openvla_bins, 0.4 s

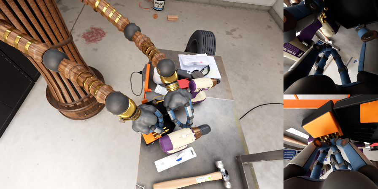R 82 160 646, 59 46 66, 64 -77 -3, 0, tips 0 -3 174, 12 -1 179, 0 12 179, -14 0 180. L 211 141 621, 37 92 13, -33 -1 94, 101, tips 0 110 179, 10 2 178, 0 -11 178, -9 2 178. Camera 702, 6 -51 -86

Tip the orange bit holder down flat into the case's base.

133 140 153 129 113 137 0 128 128 128 129 128 128 128 128 128 128 128 128 128 128 128 128 128 128 112 128 128 128 128 128 128 128 128 128 128 128 128
